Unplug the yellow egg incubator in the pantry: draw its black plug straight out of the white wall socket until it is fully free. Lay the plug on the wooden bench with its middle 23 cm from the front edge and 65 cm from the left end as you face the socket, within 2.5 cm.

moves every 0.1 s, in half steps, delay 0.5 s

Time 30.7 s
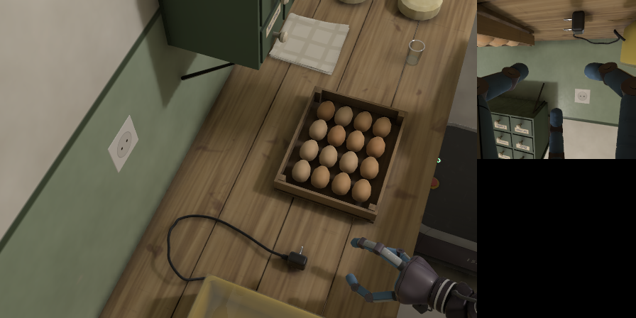C558 R554754354425533558434453441075t500455646i539523647m461523647e612734340

done
